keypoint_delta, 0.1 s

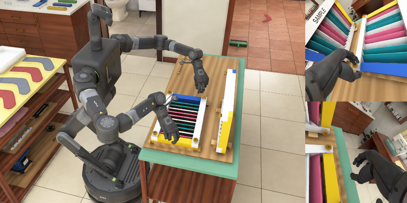R 67 1047 999, 1 100 0, 56 -1 -83, 28, tips 15 25 124, 24 68 125, 6 69 126, -10 40 66, -22 39 60. L 260 1056 1425, 1 100 0, -31 0 95, 28, tips 15 -26 124, 24 -68 125, 7 -69 125, -10 -40 66, -21 -39 60. Base. Camera 1171, -2 63 78, 100 3 0

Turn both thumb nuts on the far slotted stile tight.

R445494491490499501506500502t500499500m500500500r500500500l500500500 L481497516490500496505500502t500500500i500500499m500500500r500500499l500500500 B500500500
